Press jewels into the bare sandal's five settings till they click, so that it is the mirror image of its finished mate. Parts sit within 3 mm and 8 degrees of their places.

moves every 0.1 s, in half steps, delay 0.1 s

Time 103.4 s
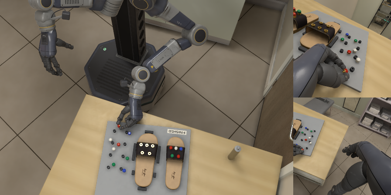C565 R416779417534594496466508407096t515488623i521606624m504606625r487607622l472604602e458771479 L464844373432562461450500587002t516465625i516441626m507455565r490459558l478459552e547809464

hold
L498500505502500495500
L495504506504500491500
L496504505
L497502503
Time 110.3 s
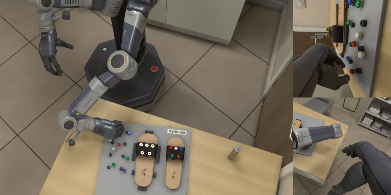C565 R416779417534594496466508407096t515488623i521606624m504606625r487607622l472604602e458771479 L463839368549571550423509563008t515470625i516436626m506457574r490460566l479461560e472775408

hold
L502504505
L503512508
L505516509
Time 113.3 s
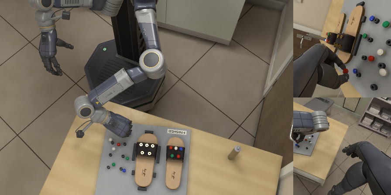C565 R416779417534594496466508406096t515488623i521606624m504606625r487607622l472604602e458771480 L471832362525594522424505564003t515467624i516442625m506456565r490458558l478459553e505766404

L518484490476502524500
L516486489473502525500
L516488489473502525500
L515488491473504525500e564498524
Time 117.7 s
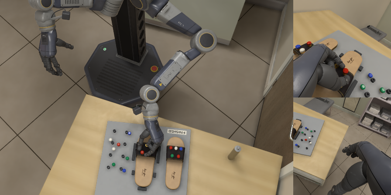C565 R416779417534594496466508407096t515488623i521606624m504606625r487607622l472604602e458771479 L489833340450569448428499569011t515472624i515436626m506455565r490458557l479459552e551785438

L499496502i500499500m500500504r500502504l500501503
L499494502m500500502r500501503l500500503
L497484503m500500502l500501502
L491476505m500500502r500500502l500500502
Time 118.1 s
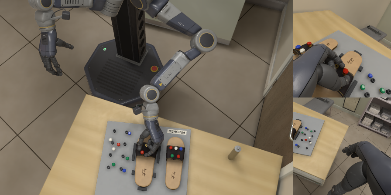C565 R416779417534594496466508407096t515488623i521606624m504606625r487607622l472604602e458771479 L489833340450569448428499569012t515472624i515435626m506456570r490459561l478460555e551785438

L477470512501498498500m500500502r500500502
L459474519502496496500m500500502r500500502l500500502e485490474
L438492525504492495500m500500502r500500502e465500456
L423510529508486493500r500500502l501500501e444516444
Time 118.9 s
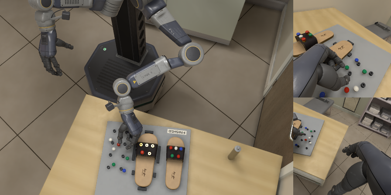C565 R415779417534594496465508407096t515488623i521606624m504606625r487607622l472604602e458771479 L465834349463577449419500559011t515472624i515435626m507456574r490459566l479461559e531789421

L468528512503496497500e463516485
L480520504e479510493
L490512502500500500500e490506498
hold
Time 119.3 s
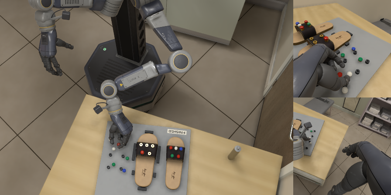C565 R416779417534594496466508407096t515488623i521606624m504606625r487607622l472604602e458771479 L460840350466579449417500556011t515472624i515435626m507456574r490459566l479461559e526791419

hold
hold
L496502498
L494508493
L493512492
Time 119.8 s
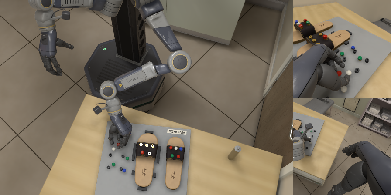C565 R416779417534594496466508406096t515488623i521606624m504606625r487607622l472604602e458771479 L459841350466579449417500556011t515472624i515435626m507456574r490459566l479461559e525792419

L493514492
L494512493
L495508496
L496504498
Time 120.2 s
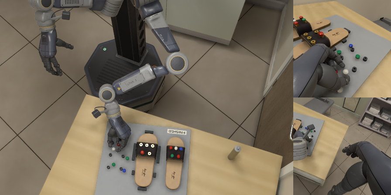C565 R416779417534594496466508407096t515488623i521606624m504606625r487607622l472604602e458771479 L458844348466579449417500556011t515472624i515435626m507456574r490459566l479461559e523793418

hold
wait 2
Lt500495500i501506500
hold
Lt500495500i501506500
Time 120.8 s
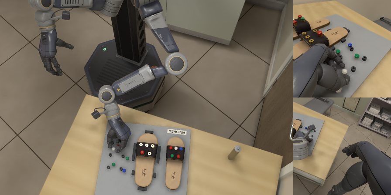C565 R416779417534594496466508407096t515488623i521606624m504606625r487607622l472604602e458771479 L457845347466579449417500556010t515471624i516436626m507456574r490459566l479461559e523793418

Lt500496500i500506500
Lt500498499i500503499
Lt500493498i501508497m500500498r500500499l500500499
Lt501488496i502513495m500500497r500500497l501500497
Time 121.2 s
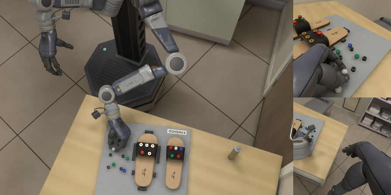C565 R416779417534594496466508407096t515488623i521606624m504606625r487607622l472604602e458771479 L457845347466579449417500556004t515468625i516441626m507456574r490459566l479461559e523793418

Lt501485495i502514495m500500497
L503492503m500500497r500500497l501499497
L508478501m500500497r500500497l501500498
L522466501500504500500m500500497l500500498e527480503
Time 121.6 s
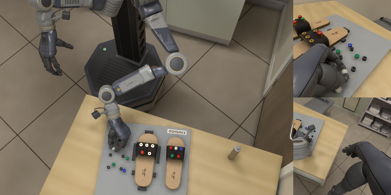C565 R416779417534594496466508407096t515488623i521606624m504606625r487607622l472604602e458771479 L458844347466579449417500556002t515466624i516442625m507456571r490460563l479460556e523793418

L540460503500510500500m500500497r500500497l500500498e549472513
L558458502500516500500e573468528
L574458500500526500500m500500497r500499497l500499498e589462546
L583460500500530500500e596456560
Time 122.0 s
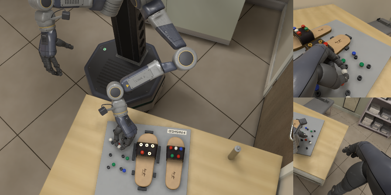C565 R416779417534594496466508406096t515488623i521606624m504606625r487607622l472604602e458771479 L468835347461579453423500564002t515466624i516442625m507456567r490460559l479460554e539785425

L588466500500530500500m500500497r500499498l500499498e587450565
L581476501500524500500e571454562
L570484501500514500500m500499497r500499499l500499499e550464551
L552494501500506500500e529476533
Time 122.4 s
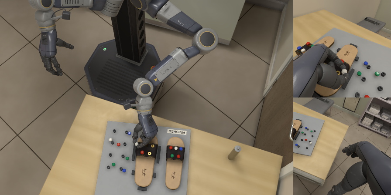C565 R416779417534594496466508406096t515488623i521606624m504606625r487607622l472604602e458771479 L486829347452579461437500578002t515466624i516442625m507455564r490459557l478459552e555776438

L534506502500502500500
L517510501r499499499
hold
L501500503
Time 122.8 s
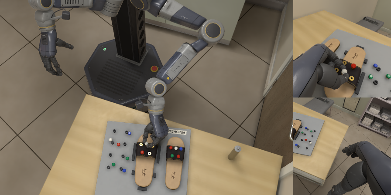C565 R416779417534594496466508407096t515488623i521606624m504606625r487607622l472604602e458771479 L493830347452579462438500579003t515466624i516442625m507455562r490458556l478458551e557775441

hold
hold
L497500501
L497504501
L497506501
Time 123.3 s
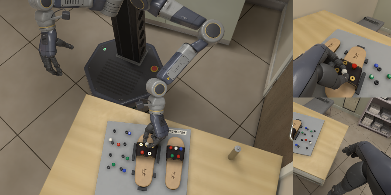C565 R416779417534594496466508406096t515488623i521606624m504606625r487607622l472604602e458771479 L493831347452579462438500579003t515466624i516442625m507455562r490457556l478458551e557775441

L499506502
L499506502
L499506502
hold
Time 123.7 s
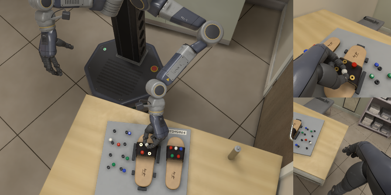C565 R416779417534594496466508407096t515488623i521606624m504606625r487607622l472604602e458771479 L493833347452579462438500579003t515466624i516442625m507455562r490457556l478458551e556777441

hold
Lt501490497i502511496
Lt500497499i500504499
Lt500501500i500499500
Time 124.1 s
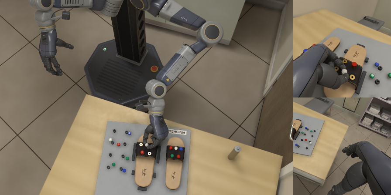C565 R416779417534594496466508407096t515488623i521606624m504606625r487607622l472604602e458771479 L493833347452579462438500579003t515466624i516442625m507455562r490457556l478458551e556777441

Lt500502500i500498500
Lt500503500i500497500
Lt500504500i499496500
Lt500503500
Lt500501500i499496500m500500502r500502503l500500502
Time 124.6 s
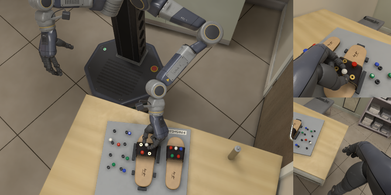C565 R416779417534594496466508407096t515488623i521606624m504606625r487607622l472604602e458771479 L493833347452579462438500579009t515470624i516439626m507455562r490457556l478458551e556777441

Lm500501507r500502506l501502505
Lm500503507r500502506l500501503
L501496503m499500505r500500502l501502505
Lm499500502r500500502
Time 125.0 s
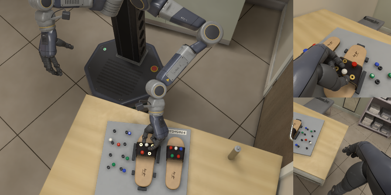C565 R416779417534594496466508407096t515488623i521606624m504606625r487607622l472604602e458771479 L493833347452579462438500579011t515471624i515434626m507456568r490460561l478460555e556777441

L498492504m500500502r500500502
L496482505m500500502l500500502
L494472508500502500500m500500502r500500502
L485470519500512496500m500500502r500500502e506466496
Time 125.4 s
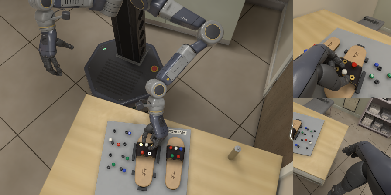C565 R416779417534594496466508407096t515488623i521606624m504606625r487607622l472604602e458771479 L493831347452579462438500579011t515471624i515434626m506457571r490460564l479461558e556776441

L474476528501522492500m500500502r500500502
L471490531504530491500m500500502
L473502530504532491500m500500502
L475510526502534490500
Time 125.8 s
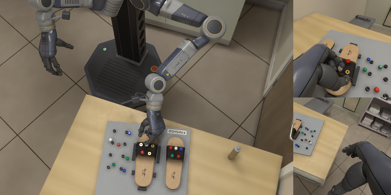C565 R416779417534594496466508407096t515488623i521606624m504606625r487607622l472604602e458771479 L487827353450582473453501588011t515471624i515434626m506457573r490460566l478461559e558767441

L477516522505534489500e493454481
L477518522505532489500e487450475
L477518522502532490500
L474524523502534490500
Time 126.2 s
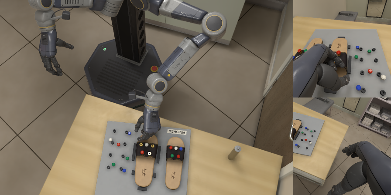C565 R416779417534594496466508407096t515488623i521606624m504606625r487607622l472604602e458771479 L483831358452587486474501597011t515471624i515434626m507457574r490460566l478461559e557759438

L474530523504530491500
L480528520503520493500
L485524515
L491514509500502500500
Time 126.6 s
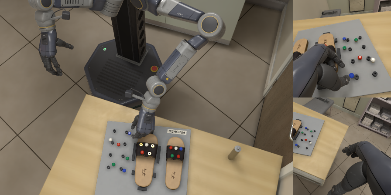C565 R415779417534594496466508407096t515488623i521606624m504606625r487607622l472604602e458771479 L478837363456590498495500600011t515471624i515434626m507457574r490460566l478461559e554754433

hold
hold
hold
L495506502
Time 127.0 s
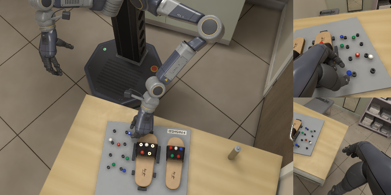C565 R416779417534594496466508406096t515488623i521606624m504606625r487607622l472604602e458771479 L477839364456590498496500600011t515471624i515434626m507457574r490460566l478461559e554757433

L493512501
L491518500
L490520502
L490516502
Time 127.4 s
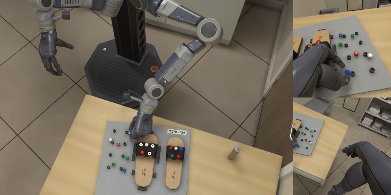C565 R416779417534594496466508407096t515488623i521606624m504606625r487607622l472604602e458771479 L475843363456590498496500600011t515471624i515434626m507457574r490460566l478461559e553760432

L493510501
hold
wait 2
Lt500496500i501506500
hold
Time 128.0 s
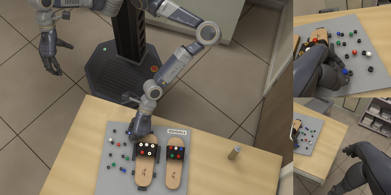C565 R416779417534594496466508407096t515488623i521606624m504606625r487607622l472604602e458771479 L474845363456590498496500600011t515471624i515434626m507457574r490460566l478461559e553764432

Lt500496500i501507499
Lt500497500i501507499
Lt500496500i500505500
Lt500497499i500503499
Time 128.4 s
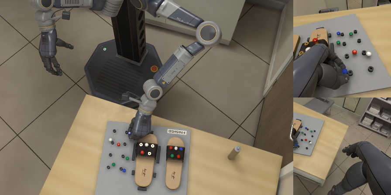C565 R416779417534594496466508407096t515488623i521606624m504606625r487607622l472604602e458771479 L474845363456590498496500600004t515468624i516441626m506457574r490460566l478461559e553764432

Lt501492497i501508497m500500498r500500498l501500498
Lt501486495i502513494m500500497r500500497
L500490500t501491497i501508497m500500497l501499497
L503476497500498500500t501495499i501504499m500500497r500500497e496476494
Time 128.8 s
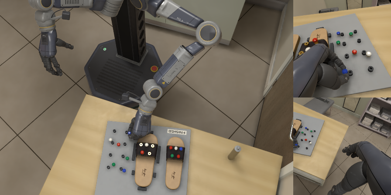C565 R416779417534594496466508407096t515488623i521606624m504606625r487607622l472604602e458771479 L474845363456590499496500600003t515467624i516442625m507457573r490460564l479461558e553764432

L508464493500490500500m500500497r500500497l500500498e499474497
L513458486500476500500m500500497l500500498e503490503
L517460481500468500500t500495499m500500497r500500497l500500498e506506507
L518468480498466499500e503514503
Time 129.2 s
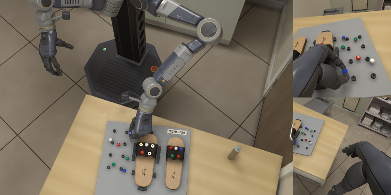C565 R416779417534594496466508406096t515488623i521606624m504606625r487607622l472604602e458771479 L477837360457590493484500599003t515467624i516442625m507456568r490460561l479460555e553760432

L518472480498466499500m500500497r500499498l500499498e497512497
L518474480500464500500e492508490
L522476475500466500500
L527478468500470500500
